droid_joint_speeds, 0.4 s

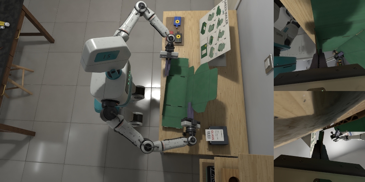R joints 59 35 -70 52 -24 74 -70, 561 -92 77, -1 99 -12, -84 6 55, 2. L joints 96 68 -117 109 -27 48 89, 388 129 86, -7 -86 -50, 100 -6 -3, 3. Torso joints 296. Base. Camera 391 -502 1606, -13 30 -94, 99 8 -11

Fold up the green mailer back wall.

[-0.02, -0.19, 0.07, -0.24, -0.14, 0.10, -0.59, 1.00, -0.20, -0.47, -0.05, -0.74, 0.39, 0.52, 0.42, 1.00, 0.000, 0.000, 0.000, 0.000]
